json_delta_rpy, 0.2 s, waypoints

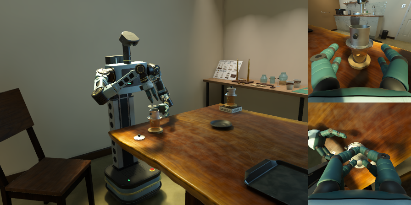R 482 -79 230, 24 29 -93, 77 -63 0, 0, tips 19 -4 130, 19 6 130, -19 13 131, -19 -14 131. L 424 -1 105, 51 -85 -10, -86 -52 0, 96, tips 19 56 131, 19 -56 131, -19 -56 132, -19 56 131. Base. Camera 1710 -1025 609, -77 59 -25, 62 79 -5

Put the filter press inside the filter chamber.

{"right": {"position": {"x": 4.6, "y": 41.7, "z": -8.5}, "rotation": {"roll": 0.5, "pitch": -0.9, "yaw": 6.5}, "thumb": {"thumb_x": 0.0, "thumb_y": 16.6, "thumb_z": -9.9}, "index": {"index_x": 0.0, "index_y": -26.9, "index_z": -17.9}, "middle": {"middle_x": 0.0, "middle_y": -30.5, "middle_z": -17.7}, "ring": {"ring_x": 0.0, "ring_y": 30.6, "ring_z": -17.9}}, "left": {"position": {"x": -0.1, "y": 0.2, "z": 0.1}, "rotation": {"roll": 0.0, "pitch": 0.0, "yaw": -0.1}, "thumb": {"thumb_x": 0.0, "thumb_y": -0.4, "thumb_z": -0.1}, "index": {"index_x": 0.0, "index_y": -0.4, "index_z": -0.1}, "middle": {"middle_x": 0.0, "middle_y": -0.2, "middle_z": 0.0}, "ring": {"ring_x": 0.0, "ring_y": 0.3, "ring_z": -0.1}}, "base": {"forward": 0.1, "left": 0.0, "turn_left": 0.0}}
